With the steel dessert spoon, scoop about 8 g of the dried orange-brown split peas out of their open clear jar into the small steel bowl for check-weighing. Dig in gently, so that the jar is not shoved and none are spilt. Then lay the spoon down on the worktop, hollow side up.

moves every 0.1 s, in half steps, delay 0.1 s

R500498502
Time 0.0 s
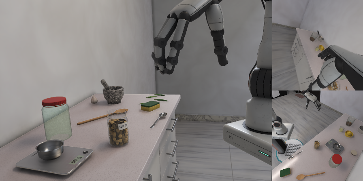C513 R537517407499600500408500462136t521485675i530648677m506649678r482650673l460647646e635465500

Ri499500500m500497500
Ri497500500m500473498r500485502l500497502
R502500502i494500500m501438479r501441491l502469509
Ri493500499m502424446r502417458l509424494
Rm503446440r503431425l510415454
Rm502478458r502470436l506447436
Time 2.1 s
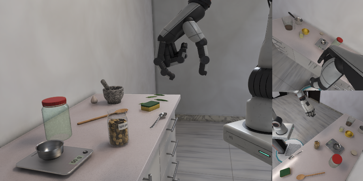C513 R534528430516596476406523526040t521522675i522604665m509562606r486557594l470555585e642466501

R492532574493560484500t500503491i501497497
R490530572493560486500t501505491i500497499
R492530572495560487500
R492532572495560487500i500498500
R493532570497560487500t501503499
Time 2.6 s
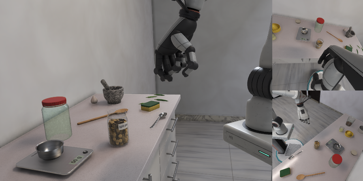C513 R532536449511590458437539568025t523533656i524596656m509562606r486557594l470555585e645466498

R493530570497560487500t501503500
R493530570499560487500l500500499
R495532569499560487500t500504499i500497499m500500498r500500498l500500498
R495532569499562487500t500501500i500499500m500500499r499500500l500500499
R494530566501562488500t500503499i500497499m500500499r500500499l500500499
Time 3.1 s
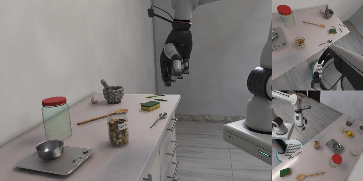C513 R529544467495587451487548587020t524537654i524595656m509562605r486557594l470555584e643466493

R494530566501562488500t500501501i500501501m500500501r500500501l500500501
R494530564502560490500
R495530562503560488500l501500501
R493528562505560489500
R492530564505562489500
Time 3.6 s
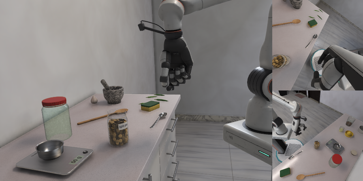C513 R527552485477588459541547578018t524539655i524595657m509561605r486557594l470555585e635464490

R493530562505560489500
R493530562505560487500
R491530559507560487500
R491532559507560487500
R490532557509560488500
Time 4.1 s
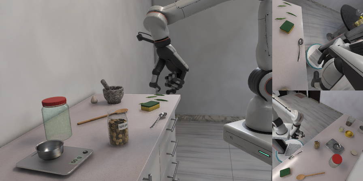C513 R525561503468592478582538543018t524539655i524595657m509561605r486557594l470555585e620464490

R488534555509558486500
R488538553509558486500
R488544553509558486500
R487548550509558486500
R485554548509552486500
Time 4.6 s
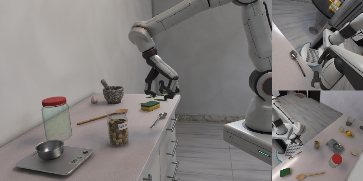C513 R522571519476597502597524493018t524539655i524595657m509561605r486557594l470555585e601468495

R488560546509546488500
R489568543508534492500
R490570535505520495500
R492560525502508498500
R494544517502502502500
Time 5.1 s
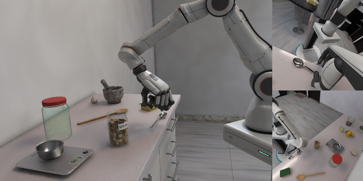C513 R519589532491598516590515458018t524539655i524595657m509561605r486557594l470555585e582477503

R498524508
hold
hold
hold
hold
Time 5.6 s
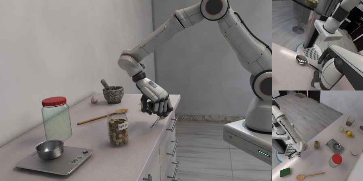C513 R518596535491598516589515457018t524539655i524595657m509561605r486557594l470555585e579479505

hold
hold
R502498498
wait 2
R502498500t500501500i500499500
R504500501t500501499i500499499
R504504501t501504498i501496498m500500498r500501498l500500498
R504508501t500502500i500497500m500500501r500501500l500500499
R504508501500502500500t500502500i500497500m500501500r500500499
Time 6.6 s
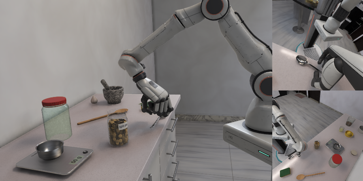C513 R519596535490598516589516458016t524540654i525593656m509561605r486557594l470555584e579479505

R504508501t501506498i501494498m500500497r500500497l500501497
R504508501t500499500i500499500m500500501r500500501l500500501
R502510500t500502499i500496499m500500499r500500499l501500500
R502510500t499498502i499503502m500500503r500500502l500500502
R502508500t500499501l500500501
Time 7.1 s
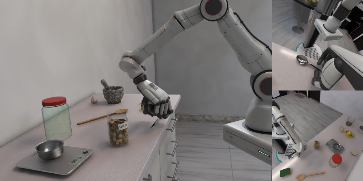C513 R519599535491598516589516457011t524543654i525589656m509561604r486557593l470556584e578479505

R502508500
R502508500
R502510498
R502508498
R502508498
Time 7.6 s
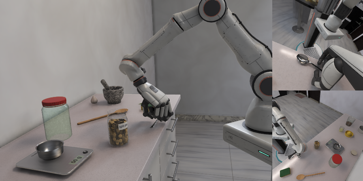C513 R519601535491598516589516457013t524542654i524591657m509561606r486557593l469556584e577480506

R502508500
R502510500
R500510500
R500498500
R500496500
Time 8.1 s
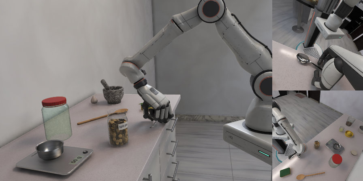C513 R519604535491598516589515457012t524542654i525591656m509561606r486557593l469556584e576481506

hold
hold
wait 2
R500500500t500504500i500496500
Rt500506500i501495500
R498502502i501495500
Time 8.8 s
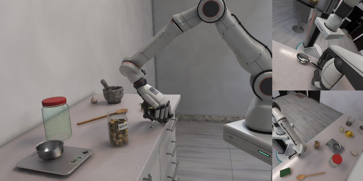C513 R519603535491598516589516457010t524544655i525590657m509561606r486557593l469556584e576481506

Ri501495500
R500502500i500495500
Rt500502500i500495500
R502502500t500503500i500495500
R502504500t500503500i500495500
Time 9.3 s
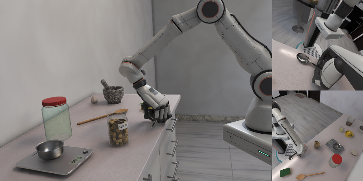C513 R519604535491598516589515457001t524549655i526582656m509561606r486557593l469556584e576481506

Rt500504500i500495500
Rt500504500i500496501
Rt500501499i500499500m500501500
R500502500t501507496i501494496m500501497r500500497l501500498
R500498500t502512493i503489493m500499495r500500496l501501496
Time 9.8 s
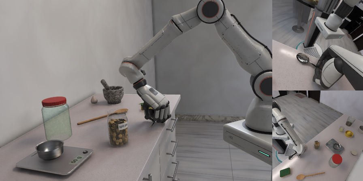C513 R519604535491598516589515457000t524552655i526578656m509561605r486557593l469556584e576481506

R500490500t502514493i503487493m500500495r500500496
R502480498t502514494m500500495r500500496l501501496
R502474498i501490496m500500495r500500496l501501497
R502470500m500500496r499500496l501501497
R502470500t502513494i500488494m500500496r499501496l500501497
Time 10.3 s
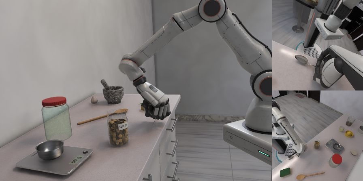C513 R519600535491598516589516457000t525556653i530574655m509561597r486557587l470557578e577480506

R502480500m500500496r500501496l500500497
Rm500500496r500501496l500501497
hold
Rt503514493m500501497r499502498l500501498
R500496498
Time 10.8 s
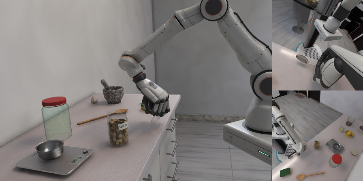C513 R519597536491598516589516457000t524556654i527573655m509562591r486558581l469559574e579479505

R499484494496500501500i502488494m500502498r500502498
R494468489487500501500
R487450477479498504500
R479438465470498506500
R473432453461498508500
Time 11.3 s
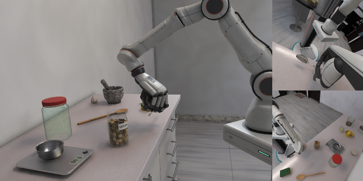C513 R516589531488599505589513456000t524556654i527573655m509564589r486560580l469559573e580478506

R467430444455496511500
R465430437451496516500
R463432435451496518500
R465434435450496522500
R463436435450498524500
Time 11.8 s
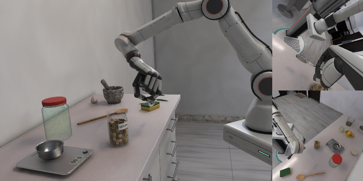C513 R506570513476590464589506456000t524556654i527573655m509564589r486560580l469559573e581478508

R466436433451498526500
R466436433453498529500
R466436431452500532500
R466440431453502535500
R468442432455502535500
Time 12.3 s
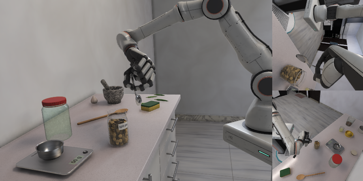C513 R495551493457558431588510454000t524556654i527573655m509564589r486560580l469559573e582478509

R468444432459504536500
R471458438464504533500
R477474448469504528500
R482490461479504520500
R488500471487504513500
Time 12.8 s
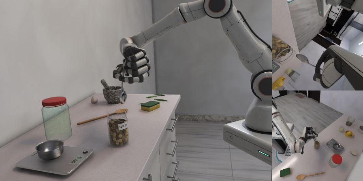C513 R485538477444519419583519447000t524556654i527573655m509564589r486560580l469559573e583477507

hold
Rt504514493r499501499
hold
hold
hold
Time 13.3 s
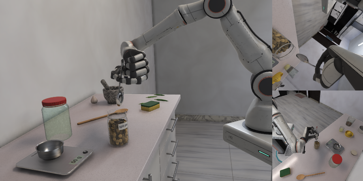C513 R484538474442514420581520445000t524556654i527573655m509564589r485561579l469559573e583477507

R502498498
R503498497
hold
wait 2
R499510504495498497500
R494522509491498494500
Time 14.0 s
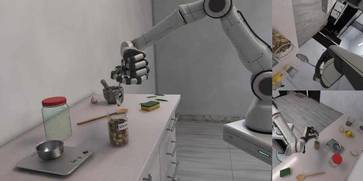C513 R484538474442513419581519445000t524556654i527573655m509564589r485561579l469559573e583477507

R489532512490498492500
R489534512488498491500
R492536508490500492500
R494536507492500492500
R497534505
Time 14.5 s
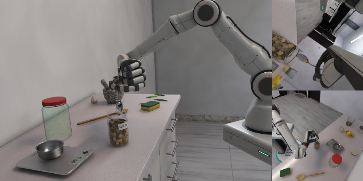C513 R481547477445510417583507445000t524556654i527573655m509564589r485561579l469559573e574484511

R497534503
R500524500503500505500
R502520500506500510500
R504518499508500510500
R504518499510500510500
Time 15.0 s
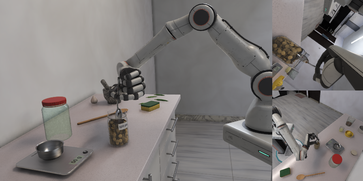C513 R480555477445509417583510446000t524556654i527573655m509564589r485561579l469559573e570487513

R505518497513500515500
R507518495515500518500
R508518493516500520500
R509520496518498520500
R507516495520498521500
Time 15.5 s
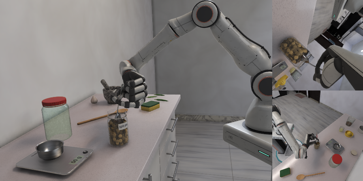C513 R481561476444510418580530449000t524556654i527573655m509564589r485561579l469559573e573485511

R510512494520500521500
R510508494518500520500
R509508496518498520500
R510508494519498518500
R510504490519500518500
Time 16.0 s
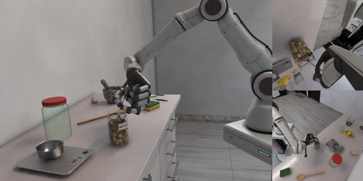C513 R483564475442513419573553457000t525556654i527573655m509564589r485561579l469559573e579479507

R513502488520500521500
R513500488520500521500
R514498491519500518500
R514496491519500518500
R515496489518500520500
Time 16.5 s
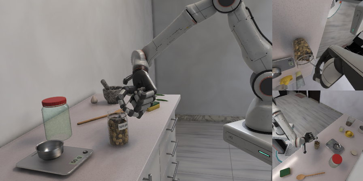C513 R486565472439516422561572468000t525556654i527573655m509564589r485561579l469559573e589473502

R513496488518500520500
R515494489520500519500
R515492489520500519500
R517492487519500518500
R519492488518500520500
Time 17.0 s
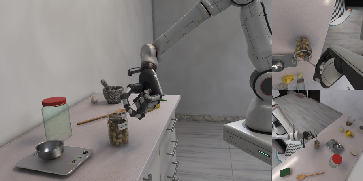C513 R489564469436518425546587482000t525556654i527573655m509564589r485561579l469559573e601468496

R523490489518496520500
R525492489520492521500
R524496493520490523500
R524502495520490523500
R520506500519490525500
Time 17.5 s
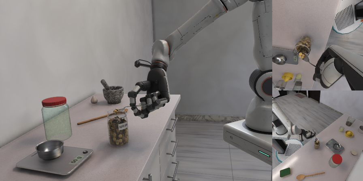C513 R495563467437518424527596500000t525556654i527573655m509564589r485561579l469559573e615465492

R518508504519490527500
R513510507519490527500
R511512506519490527500
R507512508519490527500
R506512510517490526500
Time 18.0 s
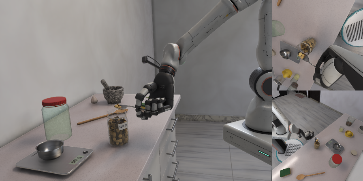C513 R499565467441516421501598519000t525556654i527573655m509564589r485561579l469559573e623464490

R502510509517492526500
R501508506514496528500
R499504504512500521500
R499502504509500514500
R500500502
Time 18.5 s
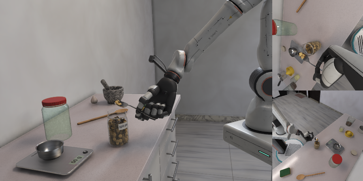C513 R499568469442514420479592532000t525556654i527573655m509564589r485561579l469559573e625464490

hold
R500500500500502500500
Rt504514493
hold
hold
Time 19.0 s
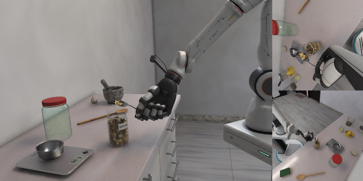C513 R499568469442514420477592533000t525556654i527573655m509564589r485561579l469559573e625464489

hold
R500498502
hold
R500500502
hold
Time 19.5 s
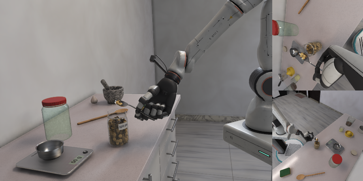C513 R499568469442514420477592533000t525556654i527573655m509564589r485561579l469559573e625464489

hold
R500498500500500502500
R499496496498500502500
R497492487496500499500
R492484472497502497500
